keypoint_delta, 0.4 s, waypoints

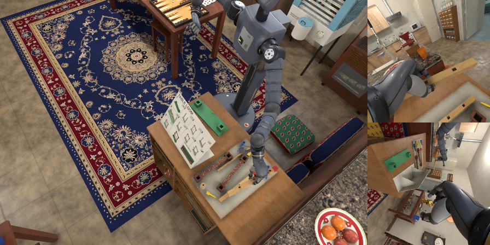R 74 1069 1290, -64 57 -52, 63 0 -78, 30, tips 15 16 124, 15 78 125, 6 43 74, -10 40 66, -21 39 60. L 417 1225 354, -16 93 -34, -39 26 88, 7, tips 16 -31 124, 15 -62 126, 7 -45 63, -10 -43 56, -22 -42 51. Base. Camera 1499, 4 87 50, 100 -4 0

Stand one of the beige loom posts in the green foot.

R500500501497500502503500495t499499500i500500500m500500500r500500500l500500500 L478508573533489461520485475t501474489i505527489m500501500r500500500l500500500 B500500500
